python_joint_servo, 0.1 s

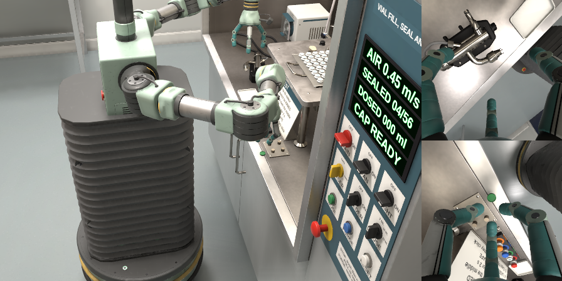R joints 101 48 -101 116 -116 100 96, 445 -223 75, 0 1 -100, -50 87 1, 27, tips 0 -22 147, 19 10 147, -19 11 147. L joints 83 47 -62 82 -137 137 -121, 533 295 146, -7 -23 -97, -28 -93 24, 121, tips 0 68 147, 59 -34 147, -59 -34 147. Torso joints 253. Base. Camera -28 -1459 1093, 18 76 -62, 98 -22 1
right.servo_j([1.756, 0.835, -1.769, 2.018, -2.027, 1.752, 1.678])
right.gripper.move(0.027)
right.move_thumb(0.000, -0.022, 0.147)
right.move_index(0.019, 0.010, 0.147)
right.move_middle(-0.019, 0.011, 0.147)
left.servo_j([1.445, 0.814, -1.077, 1.437, -2.386, 2.393, -2.116])
left.gripper.move(0.121)
left.move_thumb(0.000, 0.068, 0.147)
left.move_index(0.059, -0.034, 0.147)
left.move_middle(-0.059, -0.034, 0.147)
torso.move(0.253)
base.move(0.000, 0.000, 0.000)

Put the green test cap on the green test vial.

right.servo_j([1.756, 0.834, -1.770, 2.018, -2.029, 1.753, 1.680])
right.gripper.move(0.031)
right.move_thumb(0.000, -0.025, 0.148)
right.move_index(0.021, 0.012, 0.148)
right.move_middle(-0.022, 0.012, 0.148)
left.move_thumb(0.000, 0.069, 0.146)
left.move_index(0.059, -0.033, 0.147)
left.move_middle(-0.059, -0.035, 0.147)
